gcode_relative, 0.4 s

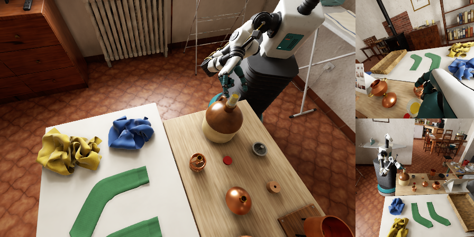R 551 -327 312, 70 46 -55, 55 -84 0, 49, tips 15 3 124, 15 91 126, 6 44 74, -10 41 64, -22 39 58. Base. Camera 1016 -521 794, -53 -3 -85, -14 99 5

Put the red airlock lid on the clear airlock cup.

G91 G1 X50.7 Y-19.8 Z25.9 A-3.2 B5.7 C-4.7 S48.3
M100 (ring) 0.0 0.0 1.0
